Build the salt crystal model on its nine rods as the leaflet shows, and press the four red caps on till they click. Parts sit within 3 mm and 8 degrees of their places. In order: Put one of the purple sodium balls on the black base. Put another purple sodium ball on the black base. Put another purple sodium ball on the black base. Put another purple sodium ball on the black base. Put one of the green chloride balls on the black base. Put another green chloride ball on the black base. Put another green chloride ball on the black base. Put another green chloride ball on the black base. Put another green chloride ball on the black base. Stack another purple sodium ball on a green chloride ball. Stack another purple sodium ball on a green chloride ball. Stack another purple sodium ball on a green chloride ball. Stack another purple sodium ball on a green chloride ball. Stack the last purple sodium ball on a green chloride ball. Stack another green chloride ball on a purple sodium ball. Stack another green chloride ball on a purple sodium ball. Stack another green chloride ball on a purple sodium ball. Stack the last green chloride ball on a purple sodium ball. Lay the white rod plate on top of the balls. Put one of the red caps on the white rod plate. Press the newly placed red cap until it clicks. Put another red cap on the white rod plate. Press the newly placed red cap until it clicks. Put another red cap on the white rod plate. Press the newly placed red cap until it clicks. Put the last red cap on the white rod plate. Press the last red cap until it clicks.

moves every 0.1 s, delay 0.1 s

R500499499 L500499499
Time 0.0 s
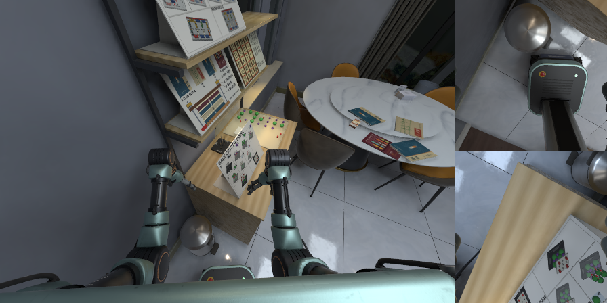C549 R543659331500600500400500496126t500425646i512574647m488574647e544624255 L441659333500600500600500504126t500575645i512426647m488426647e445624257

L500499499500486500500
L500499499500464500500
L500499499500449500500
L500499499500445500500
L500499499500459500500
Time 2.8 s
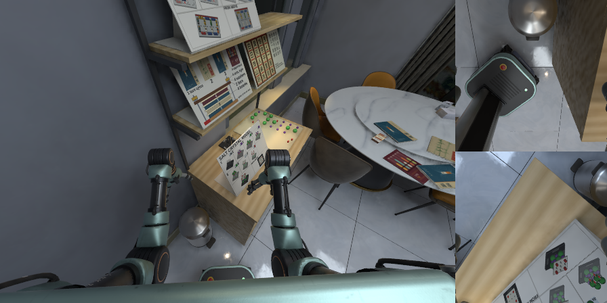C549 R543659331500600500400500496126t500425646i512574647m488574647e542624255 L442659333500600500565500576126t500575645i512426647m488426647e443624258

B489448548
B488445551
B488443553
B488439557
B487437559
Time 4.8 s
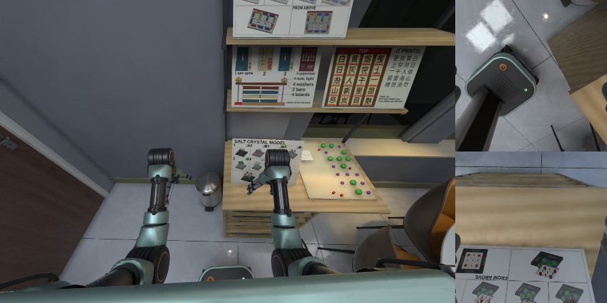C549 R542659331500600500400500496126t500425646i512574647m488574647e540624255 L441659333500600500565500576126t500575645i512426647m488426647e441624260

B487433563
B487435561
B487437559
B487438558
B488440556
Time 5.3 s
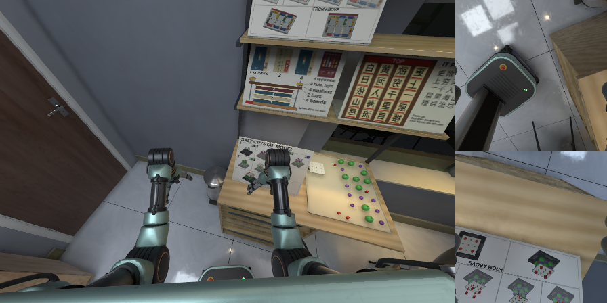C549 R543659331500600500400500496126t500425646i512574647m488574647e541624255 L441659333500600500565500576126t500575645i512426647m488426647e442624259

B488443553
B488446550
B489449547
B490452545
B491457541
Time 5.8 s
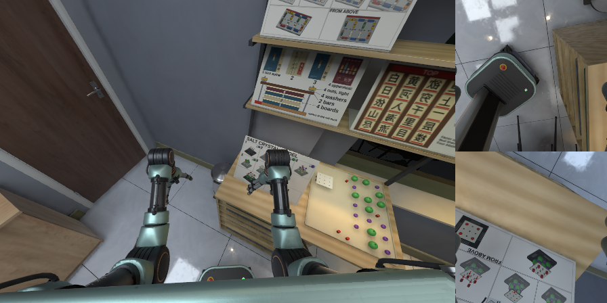C549 R543659331500600500400500496126t500425646i512574647m488574647e541624255 L441659333500600500565500576126t500575645i512426647m488426647e443624258

B491459538
B491463534
B492467531
B493471528
B494475523
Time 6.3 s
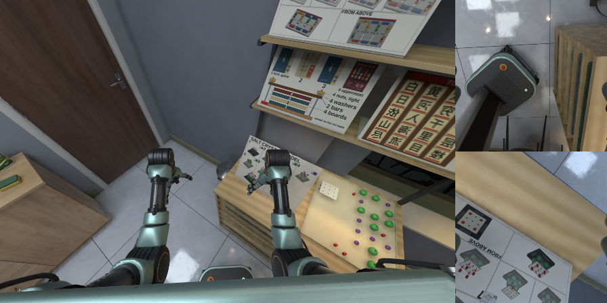C549 R542659331500600500400500496126t500425646i512574647m488574647e542624255 L441659333500600500565500576126t500575645i512426647m488426647e443624258

B495479519
B496484516
B497488512
B498492508
hold
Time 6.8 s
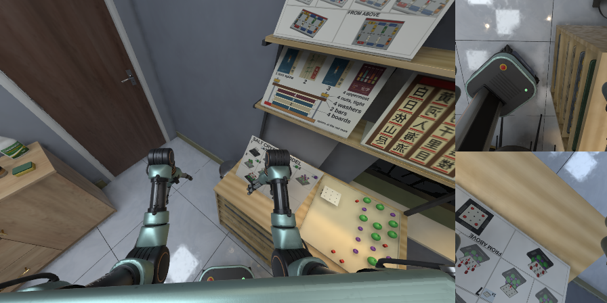C549 R542659331500600500400500496126t500425646i512574647m488574647e543624255 L441659333500600500565500576126t500575645i512426647m488426647e444624257

hold
hold
B502499500
B509494500
B518489500
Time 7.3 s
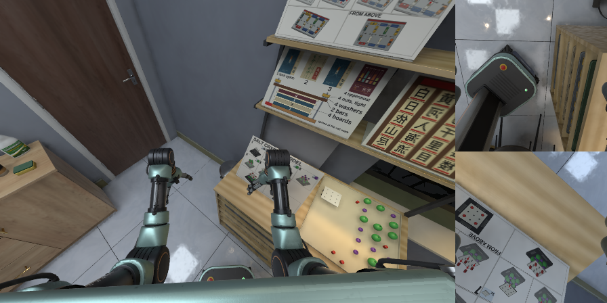C549 R543659331500600500400500496126t500425646i512574647m488574647e544624255 L442659333501600500565500576126t500575645i512426647m488426647e445624257

B522487500
B515491500
B506492504
B502483513
B502472522
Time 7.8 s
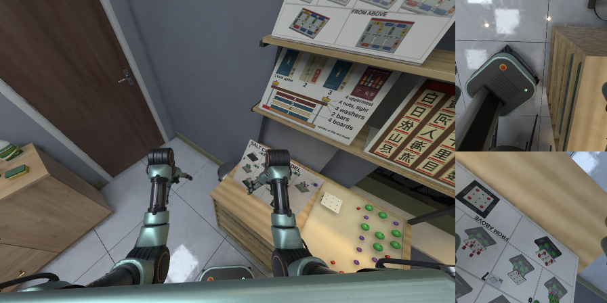C550 R542660329500600499400500496126t500425646i512574647m488574647e543624251 L441659331500600499565501576126t500575645i512426647m488426647e443623253

B503469524
B502478517
hold
hold
hold
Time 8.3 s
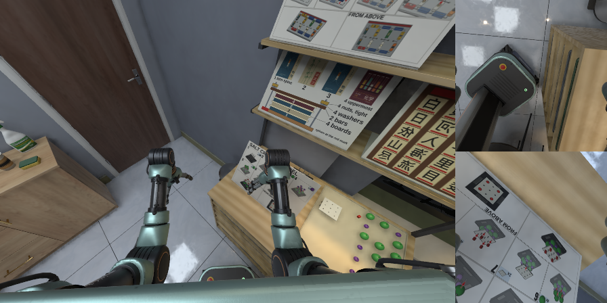C549 R541660331499600499400499496126t500425646i512574647m488574647e540624255 L440658333499600500565501576126t500575645i512426647m488426647e440623256

hold
hold
hold
hold
hold
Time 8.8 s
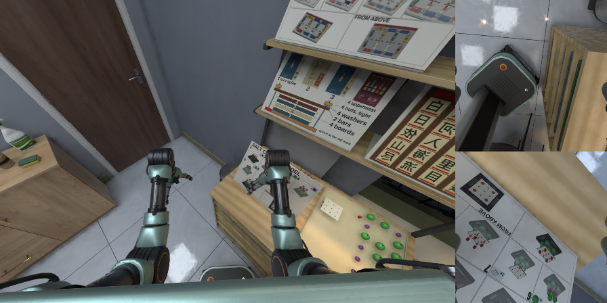C549 R543659331500600500400500496126t500425646i512574647m488574647e544624255 L442659333500600500565500576126t500575645i512426647m488426647e445624257

hold
hold
R505501495
R514507493t500503500i500497500m500497500
R527517489501502500500t500508503i500494502m500494502
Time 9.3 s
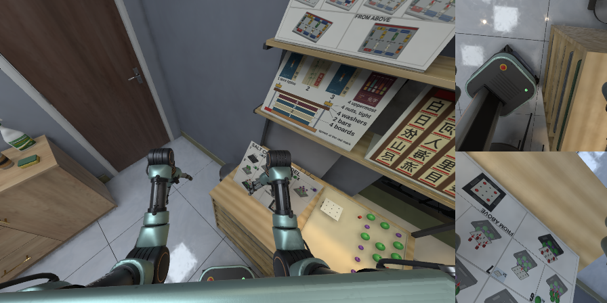C549 R545660330500600500400500496126t500425646i512574647m488574647e546625254 L442659332500600500565500576126t500575645i512426647m488426647e445624257

R536525486501505500500t500503500i500498500m500498500
R539529484501507501500t500503499i500497499m500497499
R540530482501509501500t500505498i500494499m500494499
R542528481501510500500t500510499i500490499m500490499 L500499499
R543524480502510500500t500504501i500497501m500497501
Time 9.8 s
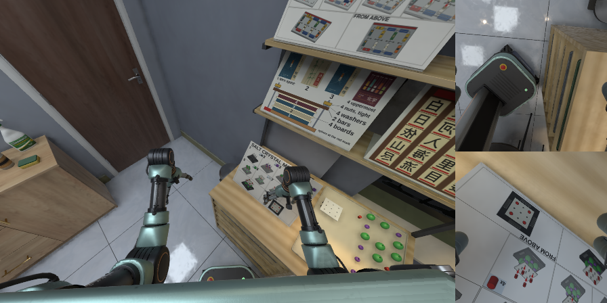C549 R564675322500600501400500509114t500434646i512565647m488565647e566627244 L441659333500600500565500576126t500575645i512426647m488426647e444624257

R544520478502510500500t500515502i500489502m500489502
R546517475502511500500t500502500i500494500m500494500
R547512474502511501500t500506499i500492499m500492499
R547508474502510501500t500504498i500493498m500493498
R546505473501510500500t500507499i500490499m500490499
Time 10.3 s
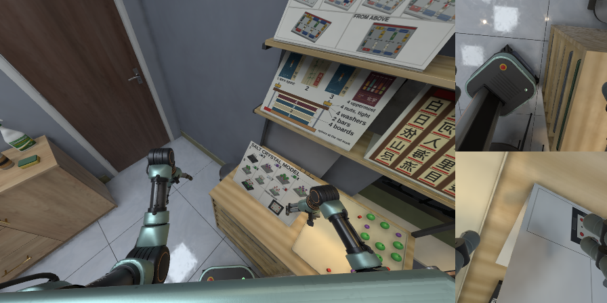C549 R589684310500600504404498528092t500445646i512553647m488553647e595619230 L441659333500600500565500576126t500575645i512426647m488426647e444624257

R546503472501510500500t500507500i500489500m500489500
R545501472502510500500t500507500i500488500m500488500
R546500471502511499500t500507500i500488500m500488500
R545501472501510499500t500507500i500488500m500488500
R546502471501510500500t500507500i500488500m500488500
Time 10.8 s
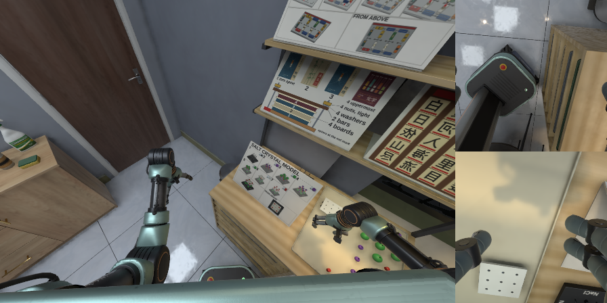C549 R614686295502600507412498547064t500455646i512536647m488536647e621594221 L441659333500600500565500576126t500575645i512426647m488426647e444624257

R544503471502510500500t500510500i500495500m500495500
R545503470501510500500t500512500i500495500m500495500
R544504470501507500500i500499500m500499500
R544505470501505500500t500508498i500490498m500490498
R540505473t500503500i500498500m500498500
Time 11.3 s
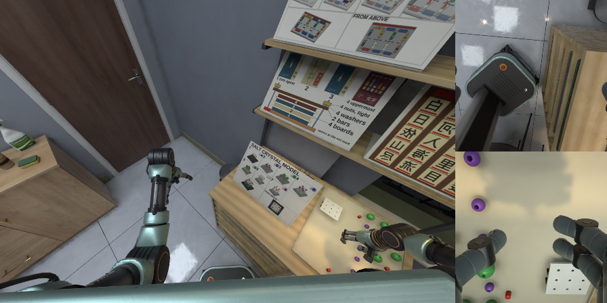C549 R639689279503600508420497560041t500470646i512528647m488528647e635568225 L441659333500600500565500576126t500575645i512426647m488426647e444624257

R536504476500501499500t500509498i500494499m500494499
R524505482t500501501i500503501m500503501
R514506488
R506503494t500497501
hold
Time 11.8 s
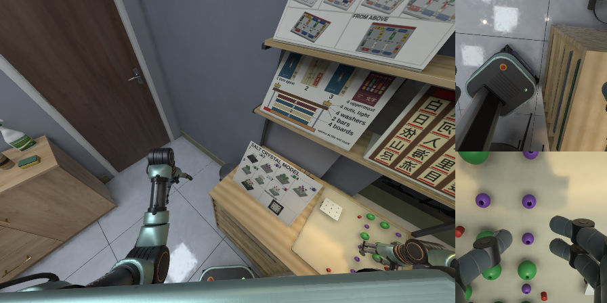C549 R654692270503600509421497562034t500474646i512525647m488525647e634568224 L441659333500600500565500576126t500575645i512426647m488426647e444624257

hold
hold
hold
hold
R498498498
R498497498
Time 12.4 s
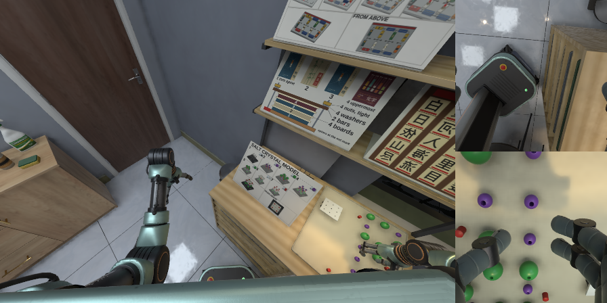C549 R654692269503600508421497562036t500473646i512526647m488526647e634568223 L441659333500600500565500576126t500575645i512426647m488426647e444624257

hold
R499498499
hold
hold
R499505499
R499512498
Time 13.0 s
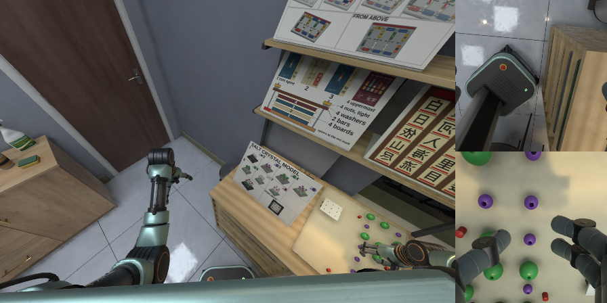C549 R654692269503600508421497562036t500473646i512526647m488526647e635567224 L441659333500600500565500576126t500575645i512426647m488426647e444624257

R498520498
R497525498
R496522498
R497515498
R499507499500499500500
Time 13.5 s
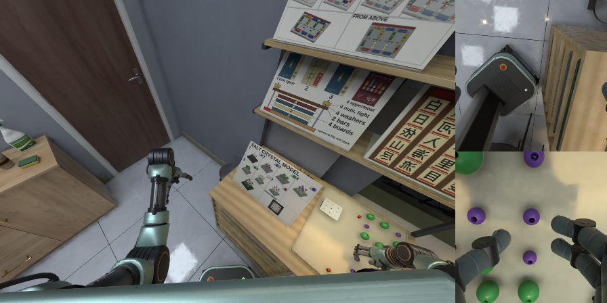C549 R653703269503600508421497562036t500473646i512526647m488526647e626585217 L441659333500600500565500576126t500575645i512426647m488426647e444624257

hold
R499499499
hold
R499500499
R500503499
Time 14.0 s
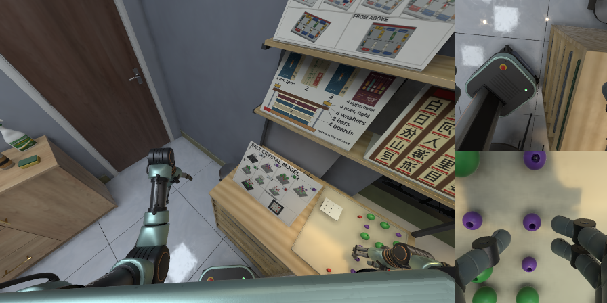C549 R652705269503600508421497561036t500473646i512526647m488526647e625588217 L441659333500600500565500576126t500575645i512426647m488426647e444624257

R500508499t500504500i500497500m500497500
R499511500501500499500t500504499i500497499m500497499
R499512500t500503500i500497500m500497500
R499511499t500502500i500498500m500498500
R499509499t500504499i500497499m500497499
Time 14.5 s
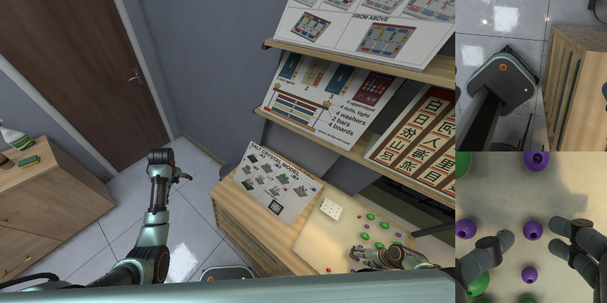C549 R653711269503600509421497561030t500476645i512523646m488523646e621594218 L441659333500600500565500576126t500575645i512426647m488426647e444624257

R499505499t500501500i500499500m500499500
Rt500503499i500497499m500497499
Rt500500501i500499501m500499501
Rt500502500i500499500m500499500
Ri500498501m500498501
Rt500504500i500496500m500496500
Rt500504500i500495500m500495500
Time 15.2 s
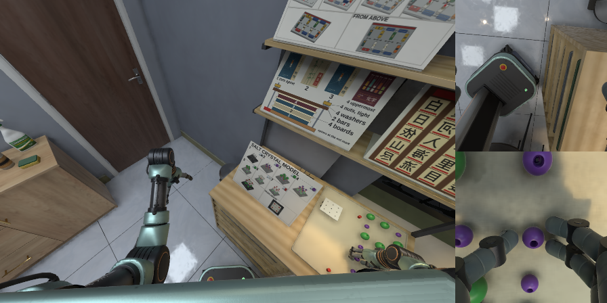C549 R652713269503600509421497561023t500480645i512520646m488520646e619597219 L441659333500600500565500576126t500575645i512426647m488426647e444624257

Rt500504500i500495500m500495500
Rt500504500i500495500m500495500
Rt500502500i500495500m500498500
Rt500499500i500495500m500500499
Rt500501499i500499499m500498499
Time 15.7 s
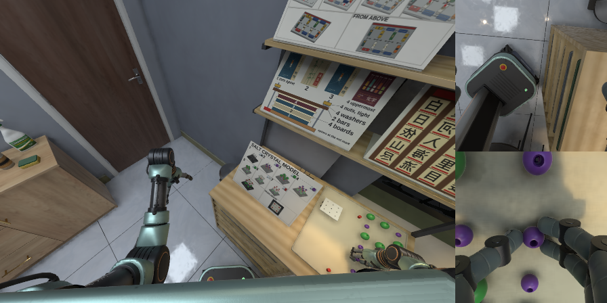C549 R652713269503600509421497561013t500484646i512514647m488515647e619597219 L441659333500600500565500576126t500575645i512426647m488426647e444624257

Rt500505499i500499499m500496499
hold
Rt500504499
Ri500498499
hold
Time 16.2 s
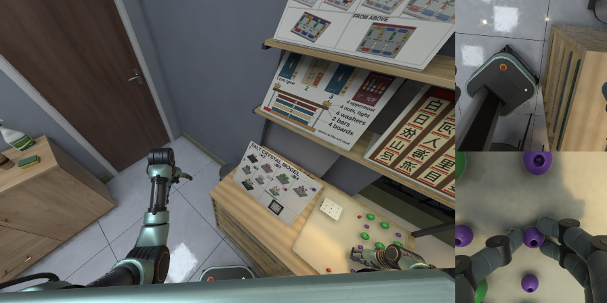C549 R652713269503600509421497561013t500485646i512513647m488515647e619597219 L441659333500600500565500576126t500575645i512426647m488426647e444624257

hold
R499496499
R499494499
R499492499
R499490500
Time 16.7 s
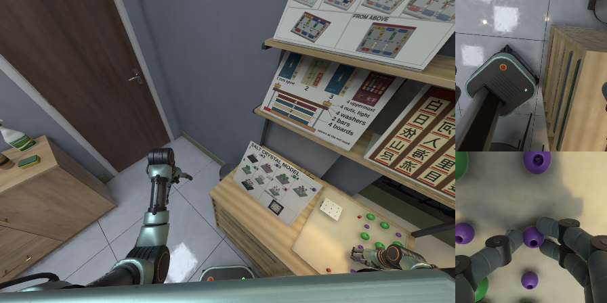C549 R652712269503600509421497561012t500485645i512513646m488515647e620596218 L441659333500600500565500576126t500575645i512426647m488426647e444624257

R500483500
R499475503
R494474514
R491478527m500496499
R488482541
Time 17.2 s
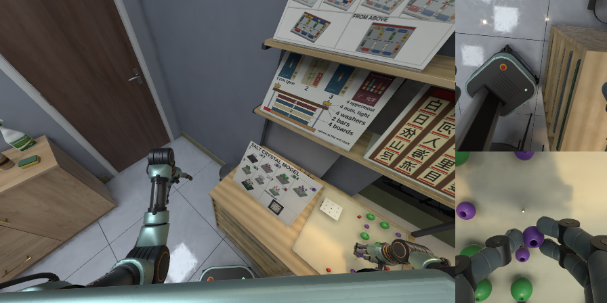C549 R651701273504600509421497561012t500485645i512513646m488515647e626586218 L441659333500600500565500576126t500575645i512426647m488426647e444624257

R486486549t500504499
R484488551
R484489552t500504498
R484489552
R485490551
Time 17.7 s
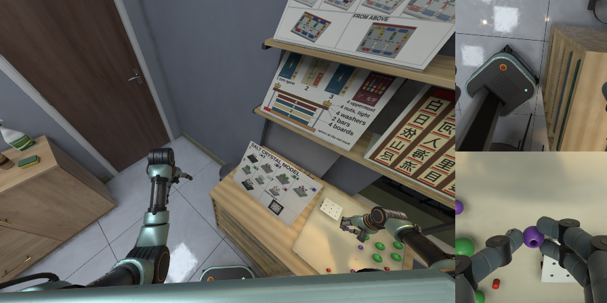C549 R644695300503600509421497561012t500485645i512513646m488515647e623594228 L441659333500600500565500576126t500575645i512426647m488426647e444624257

R486491544
R488493538
R491494527
R494496517
R497497507
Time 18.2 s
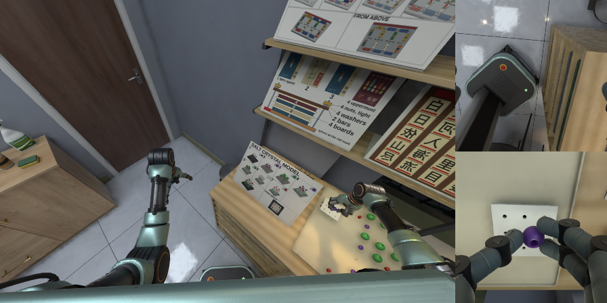C549 R638692321503600509421497561012t500485645i512513646m488515647e613605244 L441659333500600500565500576126t500575645i512426647m488426647e444624256

R499498501m500495498
hold
hold
hold
L499501499
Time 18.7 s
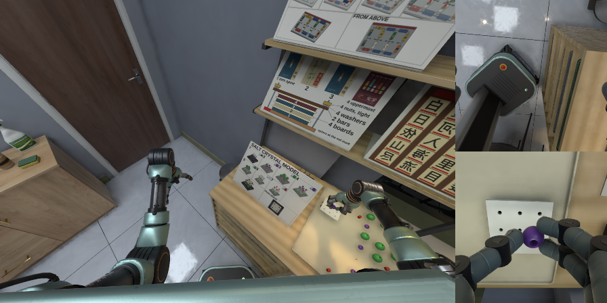C549 R638691323503600509421497561012t500485645i512513646m488514647e612606246 L441659333500600500565500576126t500575645i512426647m488426647e444624257

R499498499e502503500 L499504499e500504501
Re504505498 L499507499e500508501
Re506506497 L499509499e500511501
Re507506497 L499510499e500512501
R499497499e507507497 L499513499e500514501
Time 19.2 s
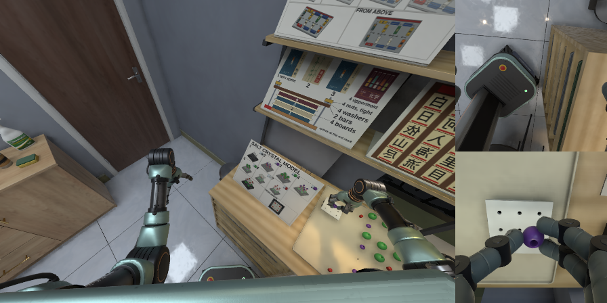C549 R638688323503600509421497561012t500485645i512513646m488514647e614604245 L441659333500600500565500576126t500575645i512426647m488426647e444623257

Re509508497 L499516499e500517501
R499498499e510509496 L499518499e500519501
Re510509497 L499519499e500520501
Re510508497 L499519499e500520501
Re511508497 L499521499e500521500
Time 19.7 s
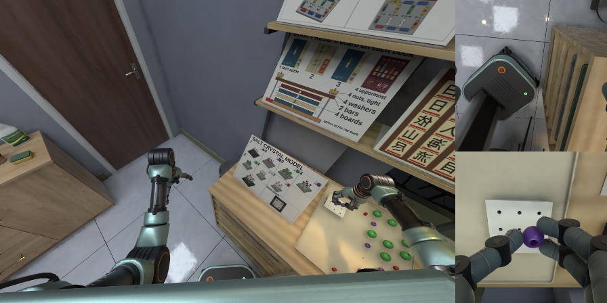C549 R638678323503600509421497561012t500485645i512513646m488514647e619598242 L441659333500600500565500576126t500575645i512426647m488426647e444622257

R499498499e511507498 L499520499e500520500
Re510506498 L499520498e500520500
Re510505499 L499520499e500520500
Re510505499 L499518499e500520501
Re510504500 L499517499e500519502
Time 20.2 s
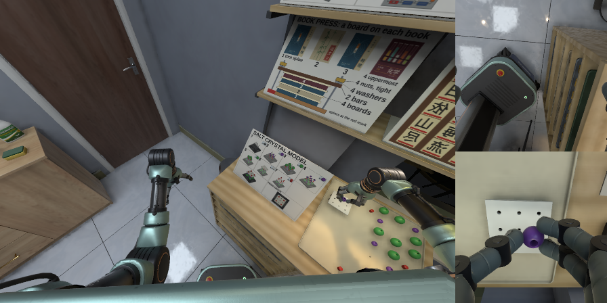C549 R638667323503600509421497561012t500485645i512513646m488514647e625590240 L441659333500600500565500576126t500575645i512426647m488426647e444623257

R499499499e508503500 L499514499e500517501
Re506502501 L499512499e500513501
Re505502501 L499510499e499511500
L499508499e500508501
L499505499e500505501
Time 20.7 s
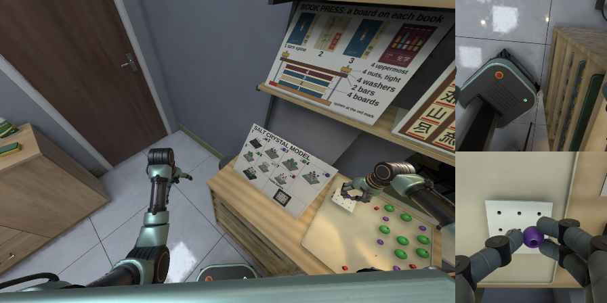C549 R638659323503600509421497561012t500485645i512513646m488514647e630582240 L441659333500600500565500576126t500575645i512426647m488426647e444623257

hold
hold
hold
R498499505
R497499514499500501500
R493497525
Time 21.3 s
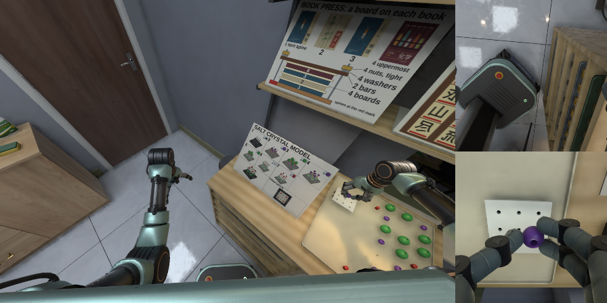C549 R638658324503600509421497561012t500485645i512513646m488514647e630583241 L441659333500600500565500576126t500575645i512426647m488426647e444624257

R489495534500501500500
R486493543
R484492549
R483493551
R482493552
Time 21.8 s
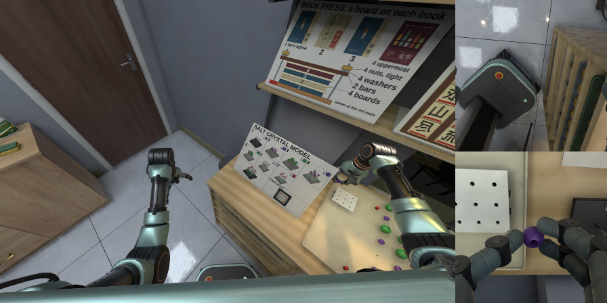C549 R632656344502600508421496562012t500485645i512513646m488514647e614599261 L441659333500600500565500576126t500575645i512426647m488426647e444624257

R484494548
R485495545
R489496533
R492498520
R497499509
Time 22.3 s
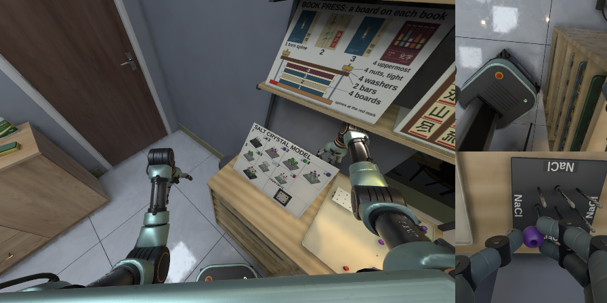C549 R624653369502600508421497561012t500485645i512513646m488514647e597594288 L441659332500600500565500576126t500575645i512426647m488426647e445624256

hold
R500498498501500499500
hold
hold
hold
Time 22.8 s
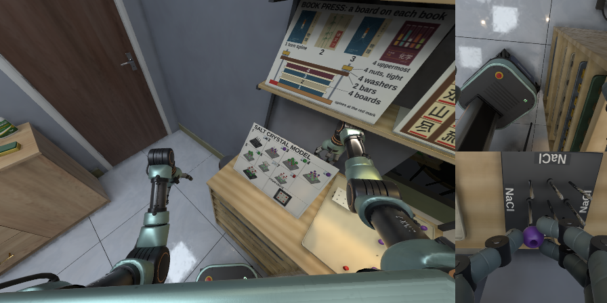C549 R624654371503600508421497561012t500485645i512513646m488514647e595592291 L441659332500600500565500576126t500575645i512426647m488426647e444624256

hold
R500503498
R500507498
R499507498
R499505498
R499505498
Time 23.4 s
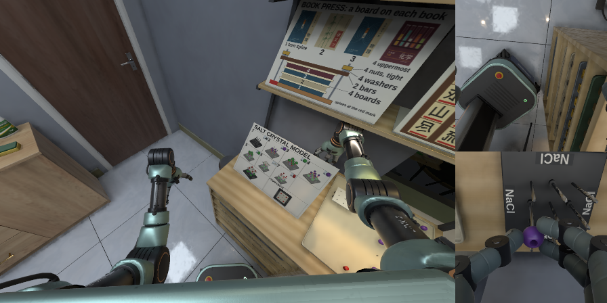C549 R624656371503600508421497561012t500485645i512513646m488514647e595592291 L441659332500600500565500576126t500575645i512426647m488426647e444624256

R498505499
R498506499
R499506499
R499503498
Rt500503499i500499500m500496498
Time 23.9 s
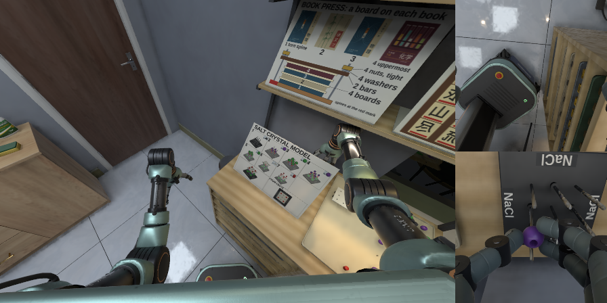C549 R624660371503600508421497561012t500485645i512513646m488514647e594592292 L441659332500600500565500576126t500575645i512426647m488426647e444624256

Rt500501500m500499500
Rt500499500i500501500m500501500
Rt500498500i500502500m500502500
Rt500497500i500504500m500503500
Rt500497500m500503500
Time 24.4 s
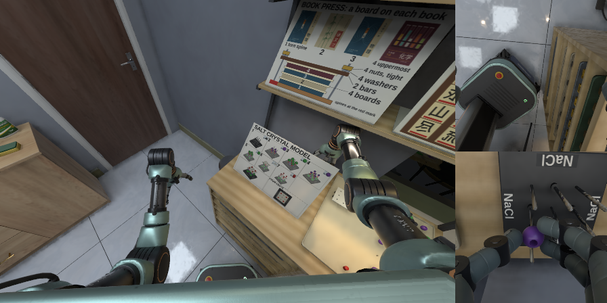C549 R624660371503600509421497561015t500483645i512514646m488516647e594592292 L441659332500600500565500576126t500575645i512426647m488426647e444624256

Rt500498500i500503500
Ri500503500
R499497499i500502500
R499490498t500499500
R501483496
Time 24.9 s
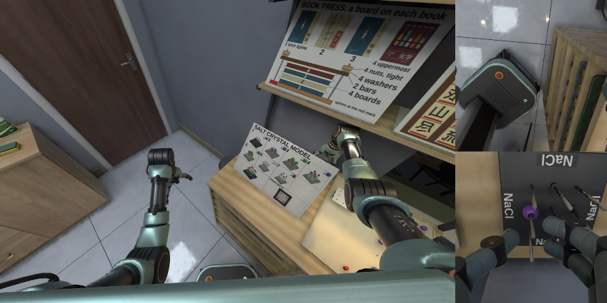C549 R624660371503600509421497561021t500480645i512519646m488519647e594592292 L441659332500600500565500576126t500575645i512426647m488426647e444624256

R505483483
R510487469500499500500t500499500i500501500m500501500
R515493457501497500500
R518497450502495500500t500498500i500502500m500502500
R518500447502494500500
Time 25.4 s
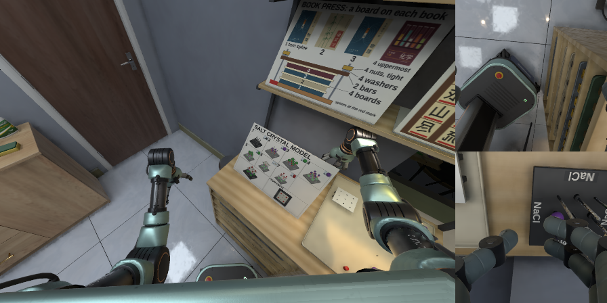C549 R629654357503599510419497559023t500479645i512520646m488520647e603599277 L441659332500600500565500576126t500575645i512426647m488426647e444624256

R517501449502494500500
R515501455502494500500i500501500m500501500
R512502462502494500500
R508501472502496500500
R505500481501498501500
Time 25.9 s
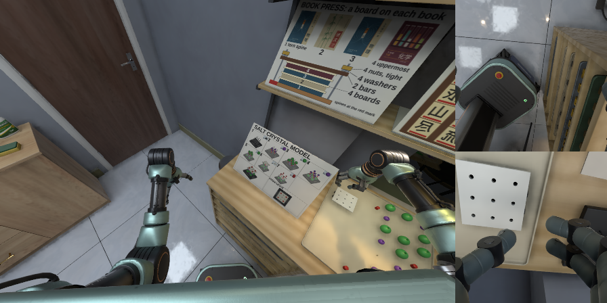C549 R637655333503599514413496550027t500478645i512521647m488521647e624591248 L441659333500600500565500576126t500575645i512426647m488426647e444624257

R503500491500499501500
R501499497
hold
hold
R499499498
L499498499
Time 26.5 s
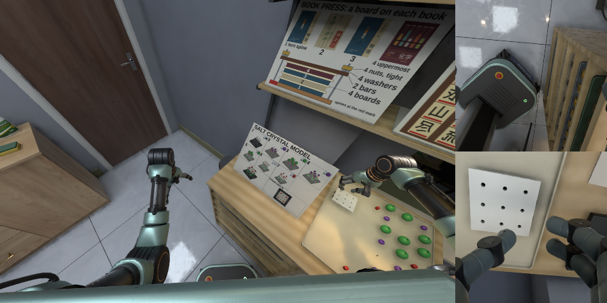C549 R638655330502599515413495548027t500478645i512521647m488521647e628585243 L441659333500600500565500576126t500575645i512426647m488426647e444624257

Re497501501 L499495499e500495501
Re495501501 L499491499e500491500
Re493500502 L499489499e500488500
R499500499e492500502 L499487499e500486501
Re491499502 L499484499e500484501
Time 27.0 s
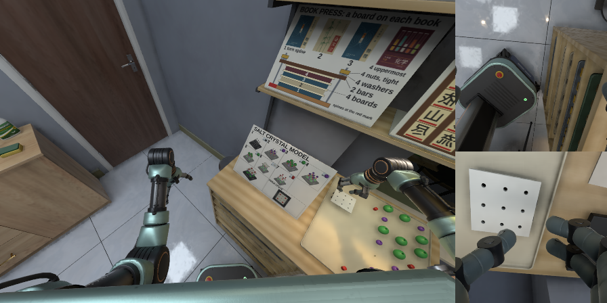C549 R638659330502599515413495548027t500478645i512521647m488521647e627588243 L441659333500600500565500576126t500575645i512426647m488426647e444624257

Re490497503 L499482499e500482501
Re489496503 L499481499e500481500
R500499499e489494504 L499479499e500480501
Re489494504 L499479499e500480501
Re489493504 L499478499e500479501
